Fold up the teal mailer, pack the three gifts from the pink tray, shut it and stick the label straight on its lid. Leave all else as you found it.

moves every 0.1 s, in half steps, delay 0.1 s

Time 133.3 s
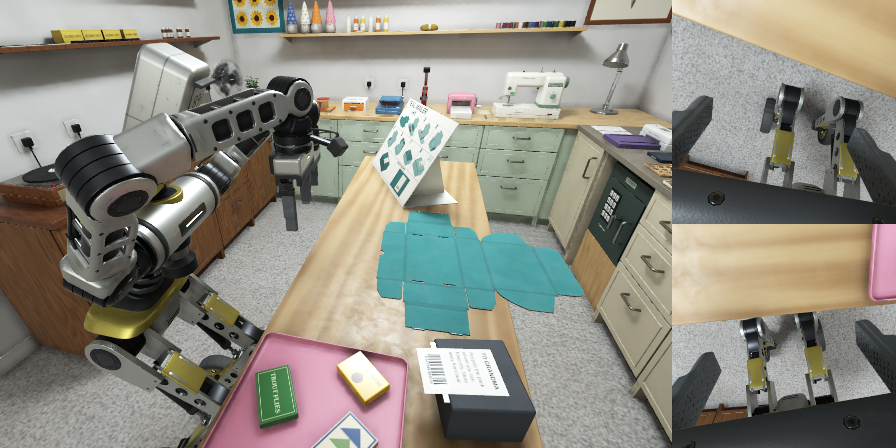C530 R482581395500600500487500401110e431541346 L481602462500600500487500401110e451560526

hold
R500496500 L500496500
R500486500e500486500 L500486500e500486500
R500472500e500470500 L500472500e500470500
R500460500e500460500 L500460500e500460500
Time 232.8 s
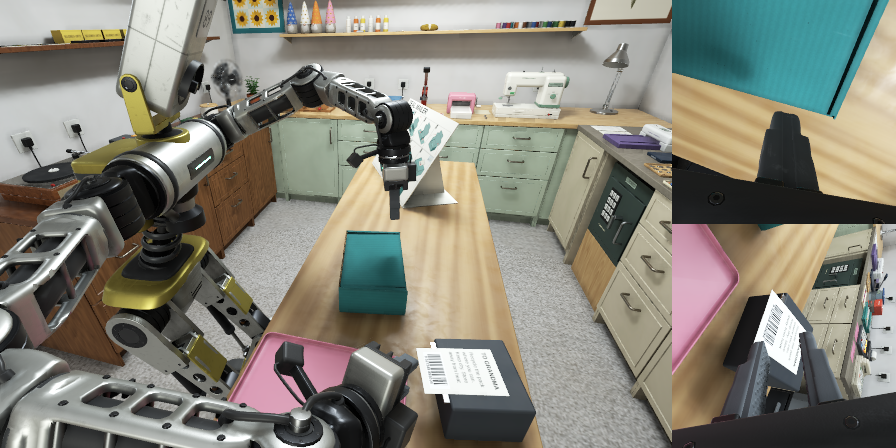C530 R522596317553548570530412538026e423563295 L533596415507599489508510599000e486534478

R500502500500500500500
R508522506512498492500
R519548515528498480500
R528564518536500474500
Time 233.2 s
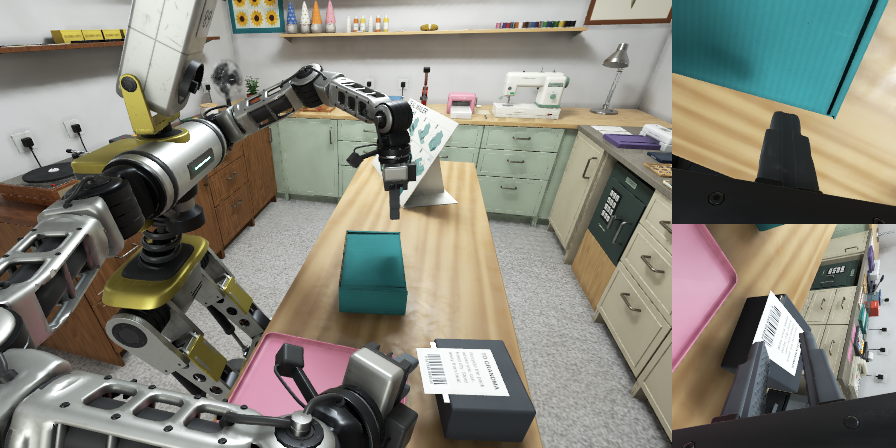C530 R523598318554545572527411536026e424564295 L533596415507599489508510599000e486534478

R528562515535500473500
R526546519526500478500
R523528525516500488500
R522514529509500495500
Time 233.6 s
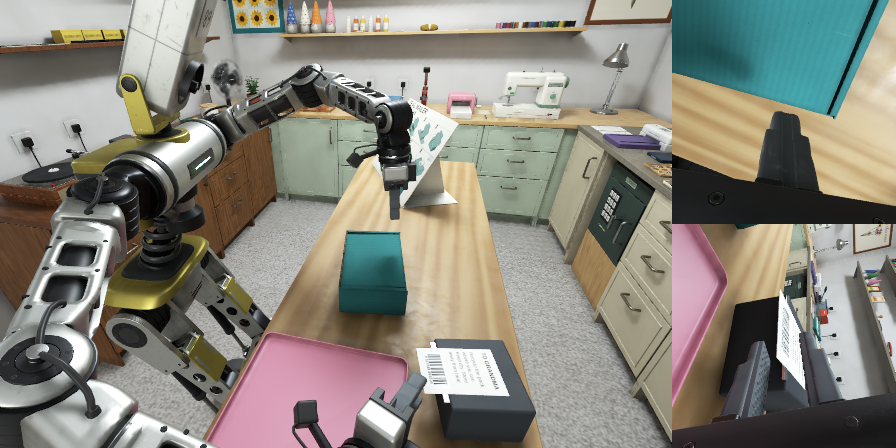C530 R529610322559516579510401513026e433574298 L533596414507599489508510599000e486534478

R522508529503500497474
R516504520
R507500510
hold
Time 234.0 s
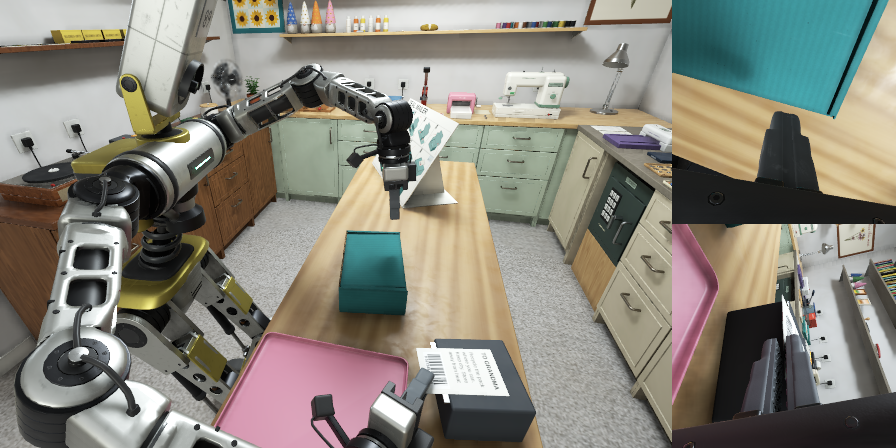C530 R533612327559511580506401509001e437577300 L533596415507599489508510599000e486534478

hold
R493494504
R483478505
R474446508
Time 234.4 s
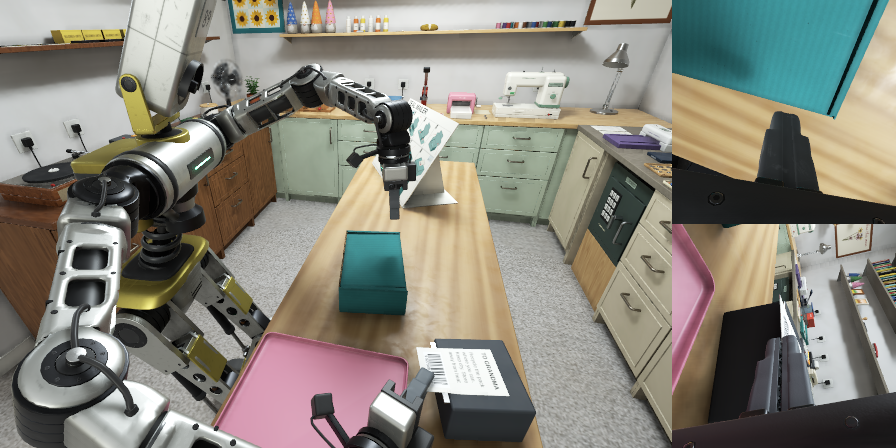C530 R533611327559511580506401509000e436576300 L533596414507599489508510599000e486534478

R474420510499502501500
R473430544498502504500
R473462585500500506500
R472486614501500507500
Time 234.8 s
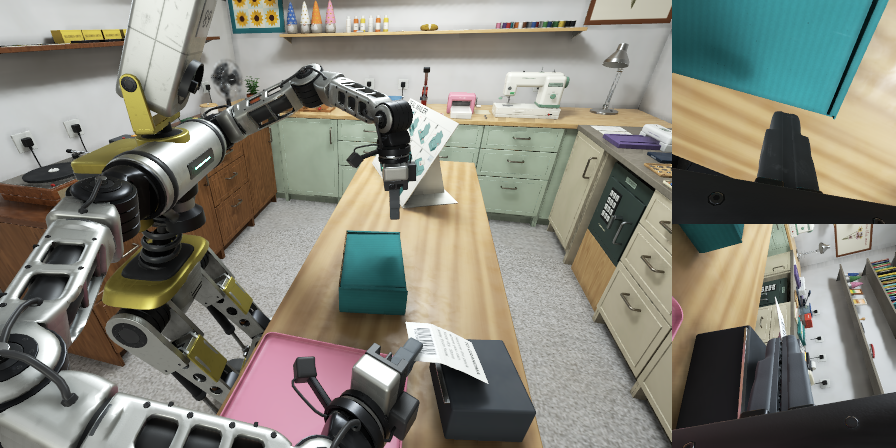C530 R527598332560513579508401510000e426570296 L533596415507599489508510599000e486534478

R472496628501502507500
R470498632501502507500
R470500632501502507500
R470500632500502508500e528500507
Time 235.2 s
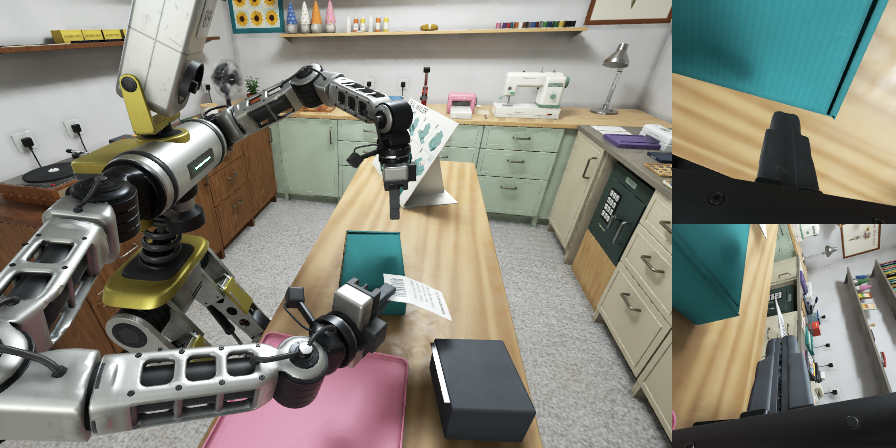C530 R522596359560515579513401509000e422569295 L533596415507599489508510599000e486534478

R470500632500502508500e543500511
R470500632500502506500
R470502629500502506500
R480500590500502506500
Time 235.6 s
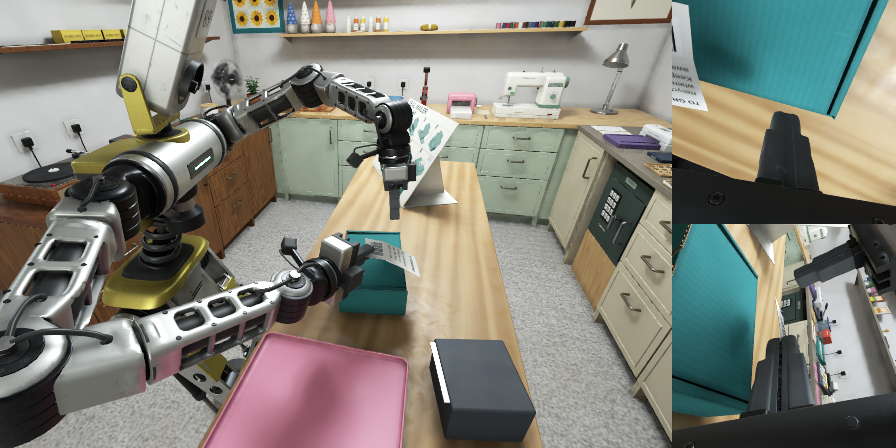C530 R515596388560519578519402509000e431570297 L533596415507599489508510599000e486534478

R490500536
R498500504
hold
hold
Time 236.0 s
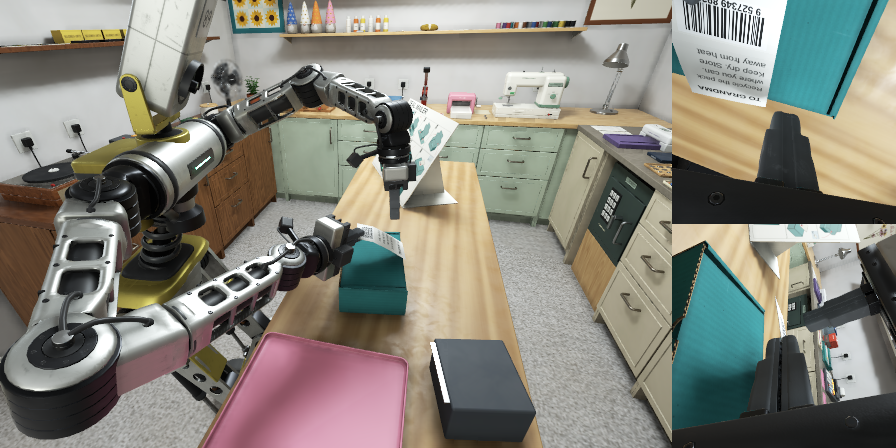C530 R513596400561520577522403508000e438571300 L533596414507599489508510599000e486534478

hold
hold
R501500499
hold
hold
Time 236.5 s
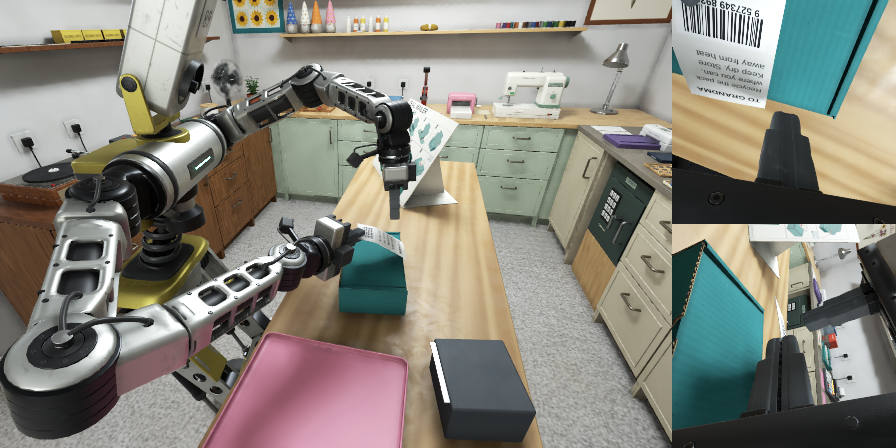C530 R513596400561520577522403508000e438571300 L533596415507599489508510599000e486534478

R496520498505500506500 L493518469
R492540500511502512500 L485536437500502500500
R490546498512504513500 L482546434
R490540501509502513500 L489546453500502500500
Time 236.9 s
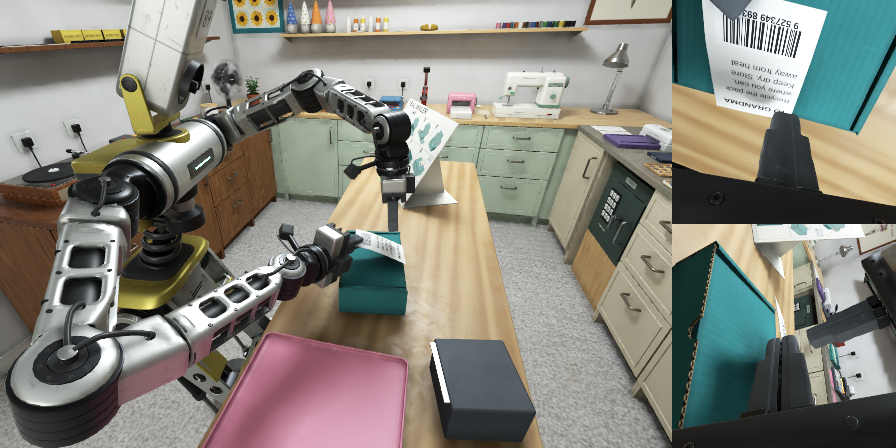C530 R512602399560519577527404503000e437576300 L531601406506599489509510599000e486536472

R490534504505500514500 L494550476
R489528502502500511500 L497552491
R493516501501500507500 L500548500
R497506500 L500540500
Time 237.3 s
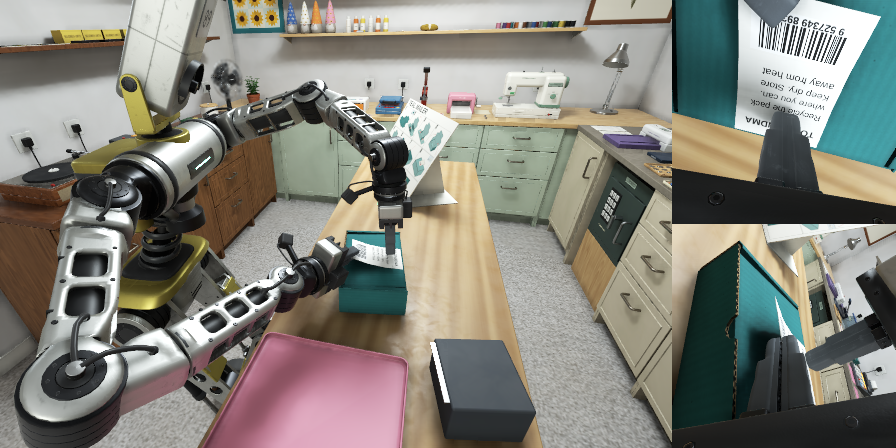C530 R510608400559522578535406499000e435581301 L530612402506599489509510599000e488542467

L500524500
hold
hold
R500500500500500500516
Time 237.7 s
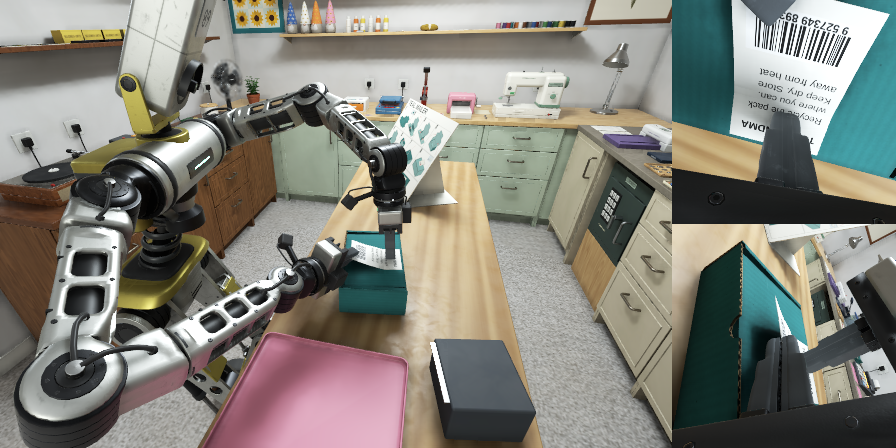C530 R510609400559522578536407499000e435581301 L530614402507599489509511599000e488544467

hold
hold
hold
R497500494
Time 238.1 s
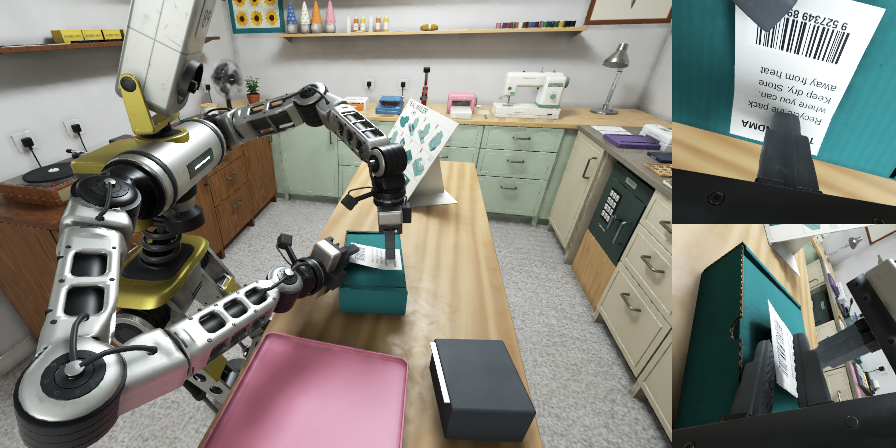C530 R509608400559522578536407499016e435581301 L530614402507599489509511599000e488544467

R476498465
R454494439499500501500
R464488446496498501500 L500512500
R487484471493498501500 L500506500
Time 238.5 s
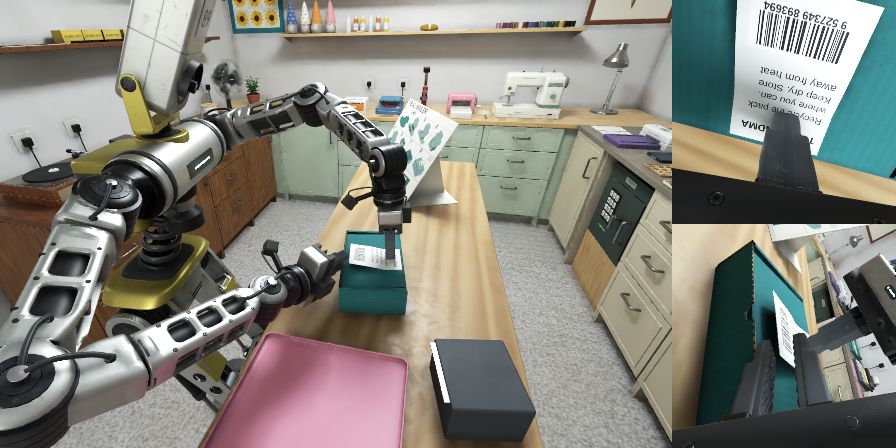C530 R502607391559523578536407500016e426578297 L530614402507599489509511599000e488544467

R501484483492498500500 L500502500
R501484483492498500500 L500496500
R498484483490498501500 L500490500
R498482483490498501500 L496488501
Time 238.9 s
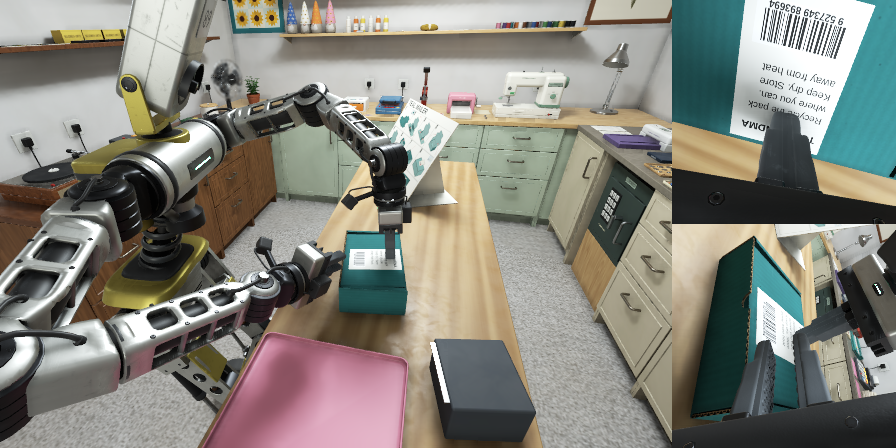C530 R502604387557528577536407507016e423568295 L530613401506599489509510599000e488544467

R498482483492496500500 L486492502
R498484483492496500500 L474496502
R498484483492498500500 L472498502
R496482484492498500500e482482498 L472498502
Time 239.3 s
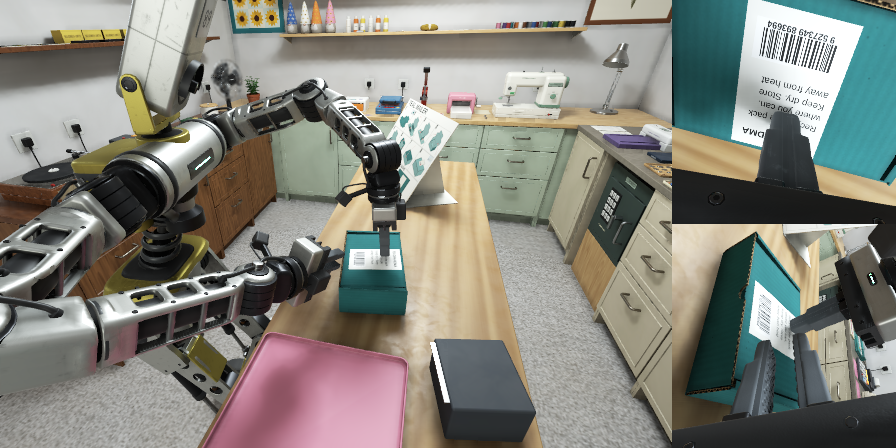C530 R501600384556533576536408513016e422558295 L526612402506599489509510599000e488541469

R496482484492498500500e477500496 L473498503e494480508
R497480476489498502500e469506493 L477506502
R496468466483496502500e465512495 L489524500
R497472465483496502500 L496532501
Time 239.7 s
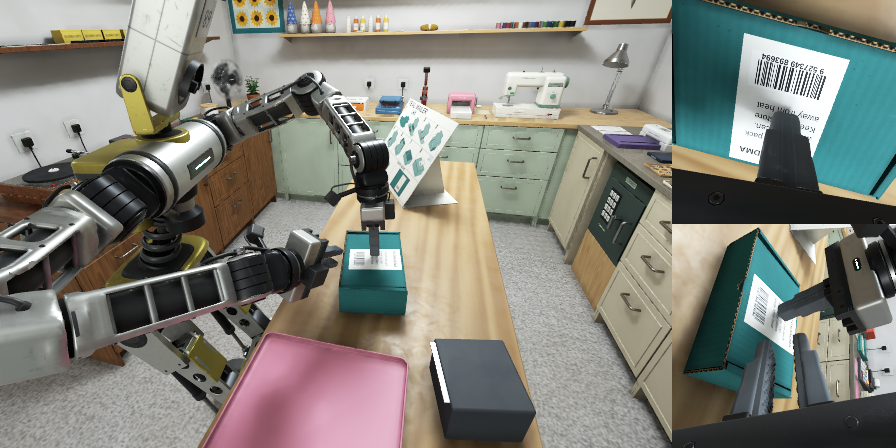C530 R500595379554539575536409522016e417556294 L521613402507599489509511599000e487537471

R499486479490500501500 L500518500
hold
hold
L500508500
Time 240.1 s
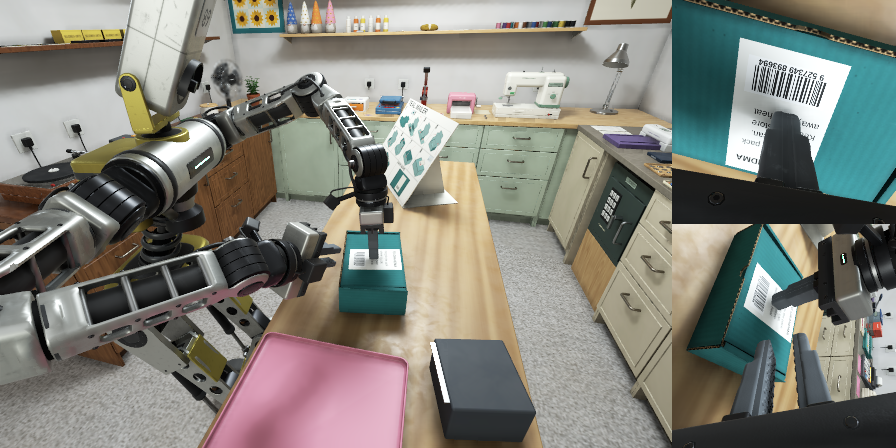C530 R499592375553544572537411528016e412558294 L521614402507599489509511599000e487538471

L500494500
L483484502
L449482504
L439498505
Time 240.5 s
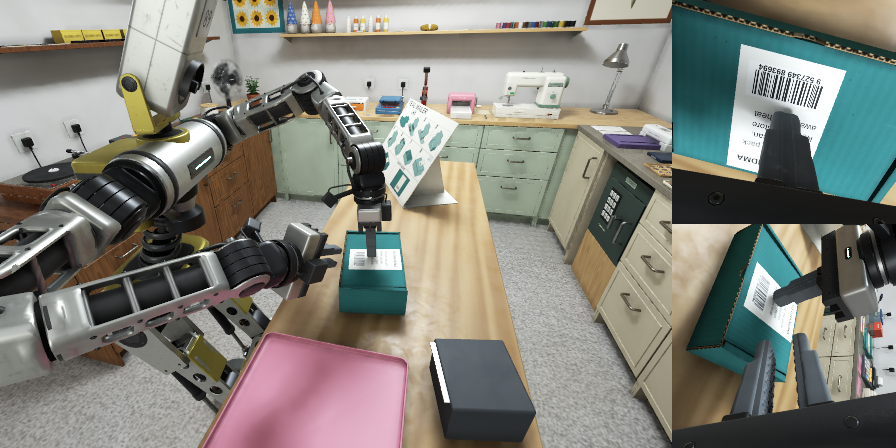C530 R500593375553544572537411527016e412558294 L518612403506599489509510599000e487537471

L465522503
L492530500
L500518500
hold
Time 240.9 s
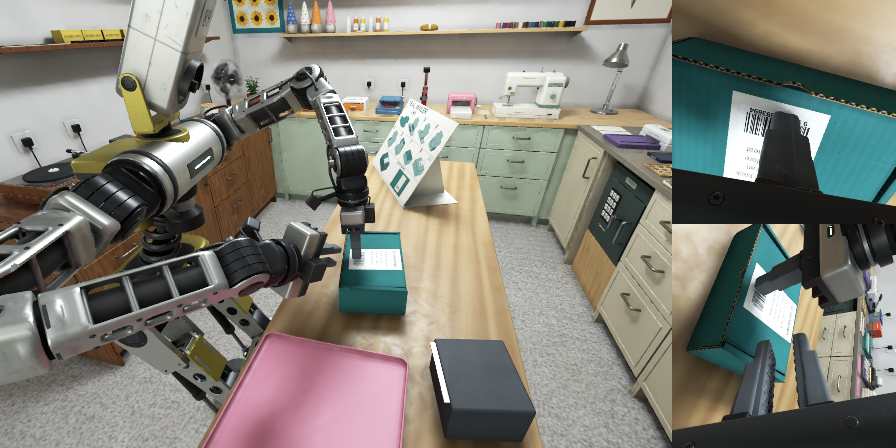C530 R499592376553544572537411527016e412558294 L511614403507599489509511599000e486534473

hold
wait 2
L503478500
R503500500500500500540 L510444502501500501540
R500498500500500500540 L528426507500500500540
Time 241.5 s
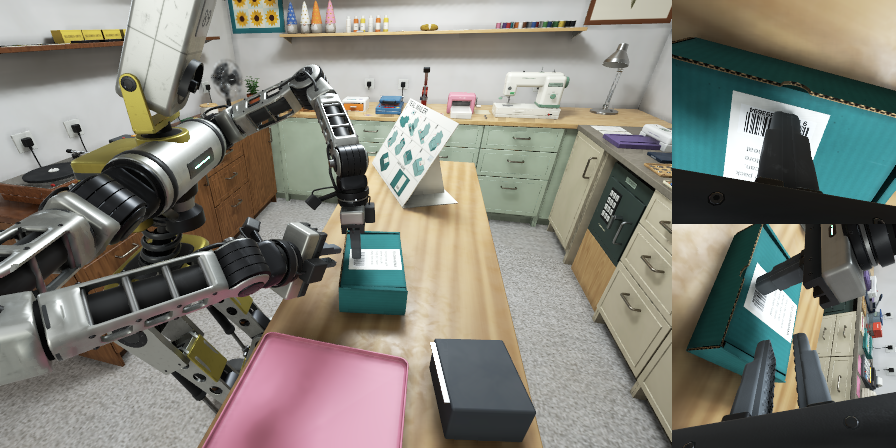C530 R500593375553544572537411527016e412558294 L511613403506599489509510599000e486534474

R499498501500500500538 L542434513500500500540
R500500500 L556442516500500500540
L562446516500500500540
L563446518500500500521
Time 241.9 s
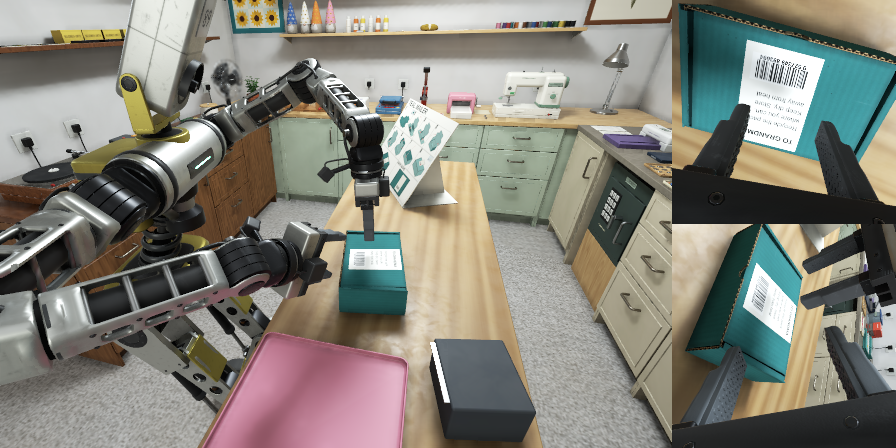C530 R500592376553544572537411528065e412558294 L520598406506599489509510599069e484531475

L557450518
L535470511
L513490502
hold
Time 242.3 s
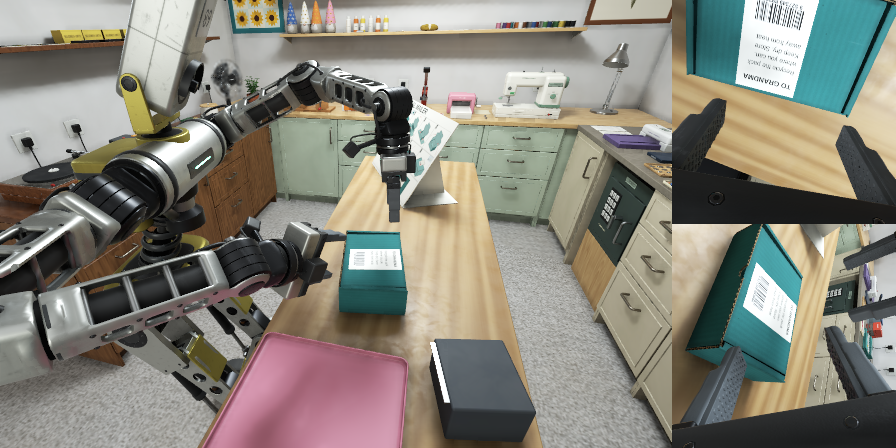C530 R500592375553544572537411527065e412558294 L531589409506599489509510599090e485532473

L500500500
hold
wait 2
L500498500
hold
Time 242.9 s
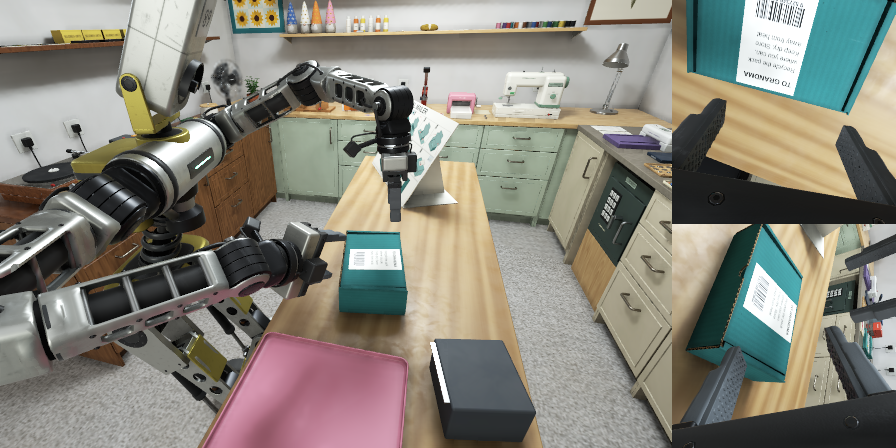C530 R500592375553544572537411527065e412558294 L531589409506599489509510599090e485532472

hold
hold
hold
hold
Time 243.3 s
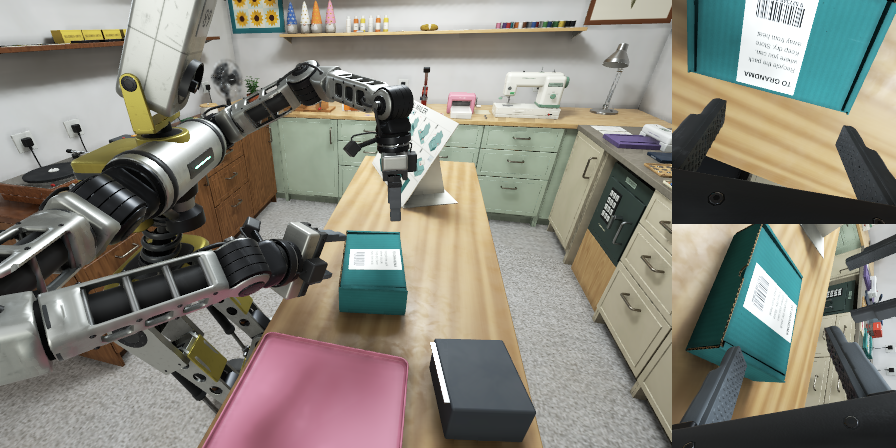C530 R500592375553544572537411527065e412558294 L531588409506599489509510599090e484532472

hold
hold
hold
hold
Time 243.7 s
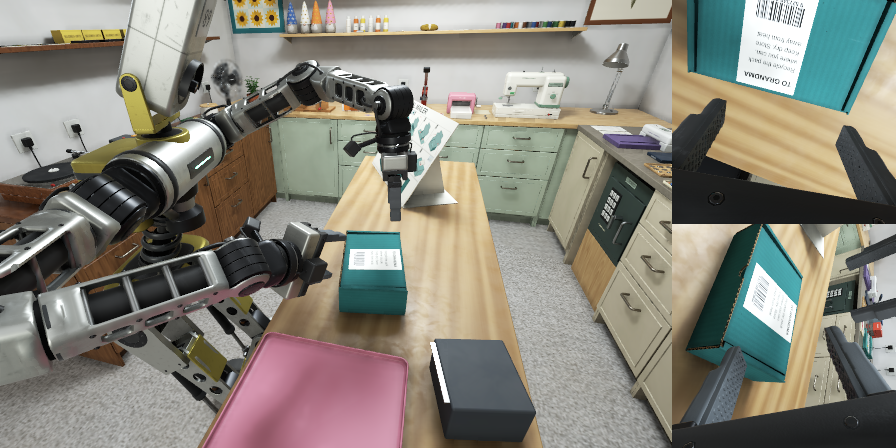C530 R500592375553544572537411527065e412558294 L531588409506599489509510599090e484532472

done
